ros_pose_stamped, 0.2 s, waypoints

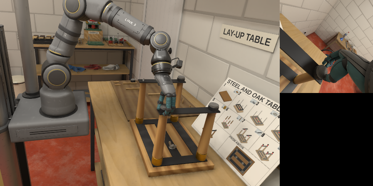R 396 -292 256, 0 2 -100, -8 -100 -2, 20, tips -3 22 102, 20 55 105, 5 55 105. Base. Camera 119 -835 571, 30 87 -40, 95 -29 9
pose: {position: {x: 0.3956, y: -0.2921, z: 0.2563}, orientation: {x: -0.999, y: 0.040, z: 0.001, w: 0.011}}
gripper: {position: 0.0204}
thumb: {thumb_x: -0.0035, thumb_y: 0.0222, thumb_z: 0.1020}
index: {index_x: 0.0198, index_y: 0.0552, index_z: 0.1050}
middle: {middle_x: 0.0053, middle_y: 0.0551, middle_z: 0.1050}
base: {forward: 0.0000, left: 0.0000, turn_left: 0.000}

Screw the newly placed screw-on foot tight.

pose: {position: {x: 0.4034, y: -0.2899, z: 0.2573}, orientation: {x: -0.932, y: 0.363, z: -0.003, w: 0.001}}
gripper: {position: 0.0253}
thumb: {thumb_x: 0.0165, thumb_y: 0.0192, thumb_z: 0.1040}
index: {index_x: 0.0199, index_y: 0.0581, index_z: 0.1060}
middle: {middle_x: 0.0053, middle_y: 0.0576, middle_z: 0.1054}
base: {forward: 0.0000, left: 0.0001, turn_left: 0.000}
